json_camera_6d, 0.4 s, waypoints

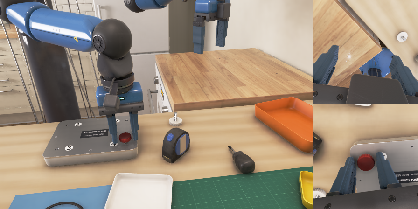R -76 72 544, 4 88 47, -98 13 -16, 37. L 155 -172 665, 4 88 47, -74 34 -58, 94. Base. Camera 371, -4 -88 -47
{"right": {"position": [-0.076, 0.072, 0.544], "rotation": [0.196, 0.455, -0.869, -0.980, 0.126, -0.155], "gripper": 0.037}, "left": {"position": [0.155, -0.172, 0.665], "rotation": [0.672, 0.324, -0.666, -0.739, 0.340, -0.581], "gripper": 0.094}, "base": [0.000, 0.000, 0.000]}

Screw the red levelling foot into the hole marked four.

{"right": {"position": [-0.076, 0.071, 0.544], "rotation": [0.702, 0.313, -0.640, -0.711, 0.353, -0.608], "gripper": 0.034}, "left": {"position": [0.155, -0.172, 0.665], "rotation": [0.672, 0.324, -0.666, -0.739, 0.340, -0.581], "gripper": 0.094}, "base": [0.000, 0.000, 0.000]}
